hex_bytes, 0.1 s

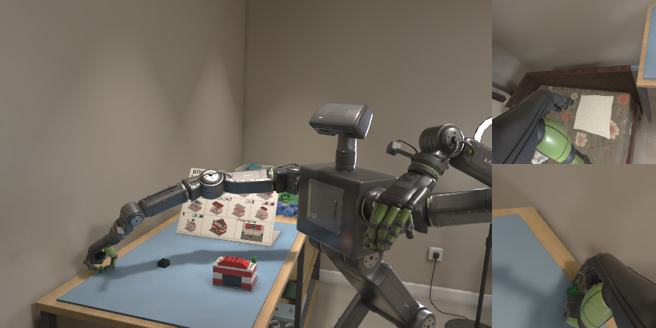R -469 597 1219, 0 100 0, -100 0 -6, 9, tips 18 30 107, 18 64 108, 6 43 74, -10 40 66, -21 40 59. L 302 277 747, 0 100 0, 87 0 50, 96, tips 15 12 123, 21 -106 124, 4 -106 125, -13 -107 122, -28 -104 102. Base. Camera 1410, 1 18 98, 100 -3 0

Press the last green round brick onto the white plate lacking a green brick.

800800800800800800F4B8008008007FA7E4801800800800800800800800800800800800800800800800000800800800800800800800800800800800800800800800800800800
